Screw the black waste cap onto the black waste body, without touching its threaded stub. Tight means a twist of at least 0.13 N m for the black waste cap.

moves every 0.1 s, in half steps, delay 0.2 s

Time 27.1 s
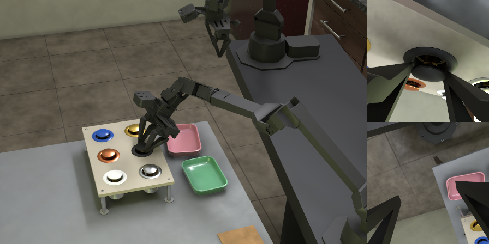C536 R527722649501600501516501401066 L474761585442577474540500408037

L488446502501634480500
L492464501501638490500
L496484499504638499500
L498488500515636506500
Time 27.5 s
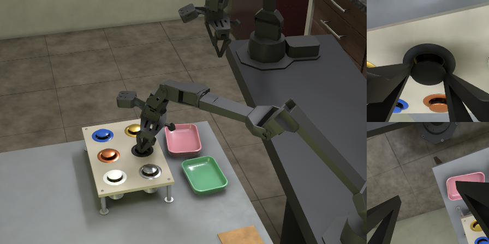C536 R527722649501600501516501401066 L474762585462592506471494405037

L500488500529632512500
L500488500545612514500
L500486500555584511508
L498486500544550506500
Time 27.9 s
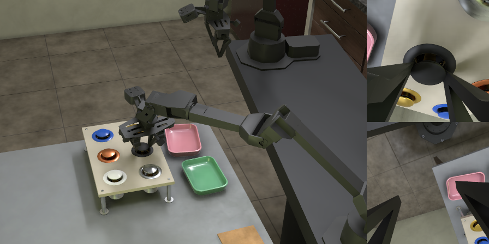C536 R527722649501600501516501401066 L474763585479592534409495458037

L496478499524520501521
L492452503497488506500
L490424513479464509500
L487408518467428508500
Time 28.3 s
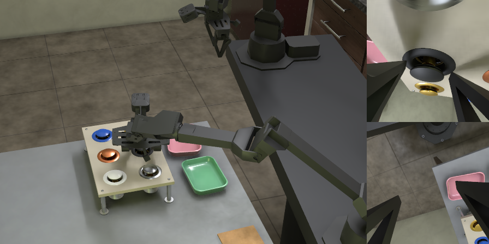C536 R527722649501600501516501401066 L474764584494581559400497494058

L489402519467398504500
L490410515480376501500
L491430507492366501500
L492458497501362504500
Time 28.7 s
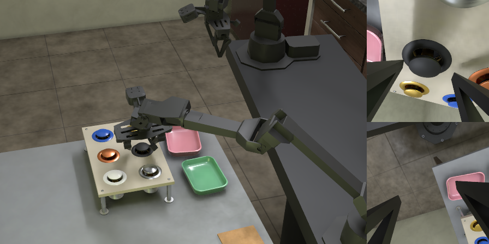C536 R527722649501600501516501401066 L473760585480590540409498458058

L495478491507358509500
L497478494509362525500
L498476498507370539497
L502482502497394552500
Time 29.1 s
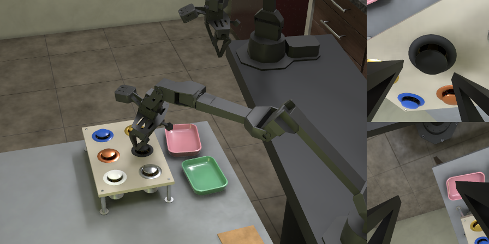C536 R527722649501600501516501401066 L473759585463592511469499405058

L503494504488420557495
L501496504483450550500
L500500500483472536500
L497496496
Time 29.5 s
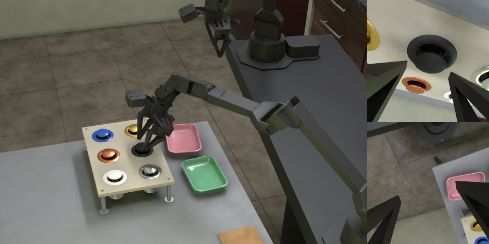C536 R527722649501600501516501401066 L474759585445581480537503407050

hold
L493486493495498505500
hold
hold
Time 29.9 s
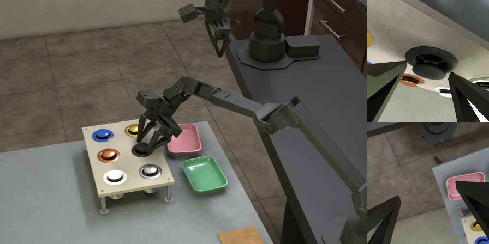C536 R527722649501600501516501401066 L474761586437571468548503412050

L496480501501500504480
hold
L494480497
hold
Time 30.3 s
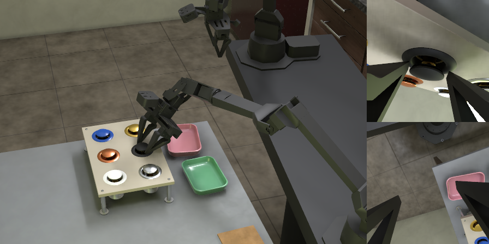C536 R527722649501600501516501401066 L474761586437570467548501412037

L494476497504502501500
L490464497512516483490
L486448498523540465500
L486446498521574450500
L486446498515604450500
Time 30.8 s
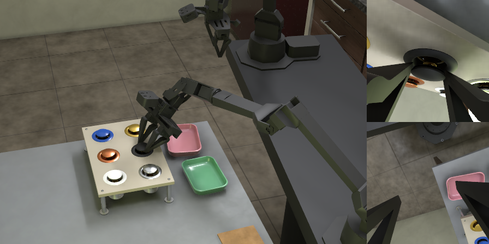C536 R527722649501600501516501401066 L474761586438572469546501411037

L486446498505624464500
L488448500501634480500
L492468499499638490500
L496486497502638498500
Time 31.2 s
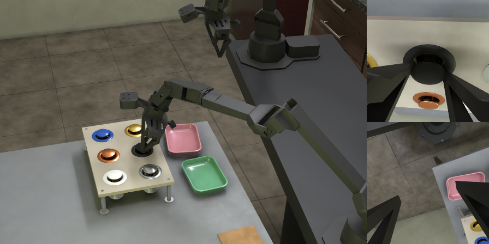C536 R527722649501600501516501401066 L474762585458591499492495400037

L498490498513636506500
L498492500527630512500
L500492500543610512500
L500490500553586509508
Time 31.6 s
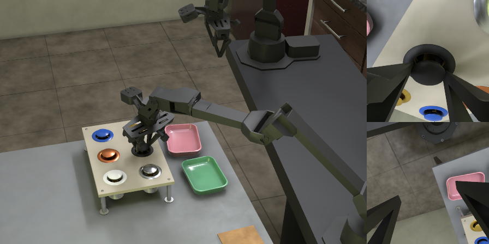C536 R527722649501600501516501401066 L474763585474593526420494441037

L498488500544552504500
L496482499526520501521
L490456503497488506500
L488428513479462509500
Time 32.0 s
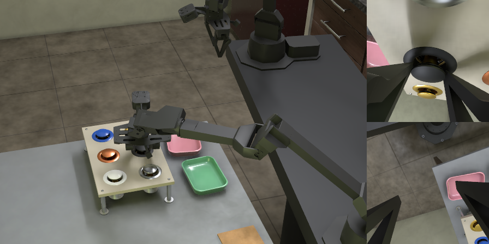C536 R527722649501600501516501401066 L475764585493582556400496493037

L488414517467428508500
L489404519467398504500
L492410515480376501500
L493428507494366501500
